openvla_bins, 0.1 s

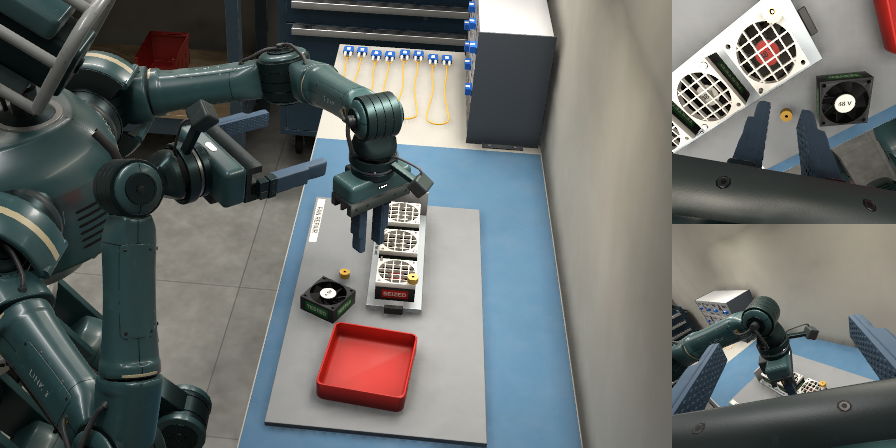R -60 -97 1109, 79 -28 55, 60 54 -59, 110. L 49 23 1388, -3 82 57, -80 33 -51, 26. Base. Camera 917, 2 -82 -58

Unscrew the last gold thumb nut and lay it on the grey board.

128 128 128 128 128 128 255 137 132 123 127 160 150 59 128 128 128
